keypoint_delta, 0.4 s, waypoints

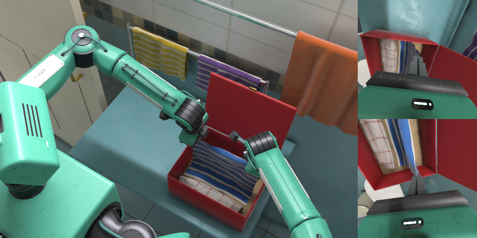R 235 1123 598, 14 97 22, 48 -26 84, 2. L 44 1123 707, 13 97 22, 49 -26 84, 2. Base. Camera 1328, -1 82 57, 100 1 0

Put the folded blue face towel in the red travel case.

R527564543518490529513489521 L527565543515489519520491527 B500500500
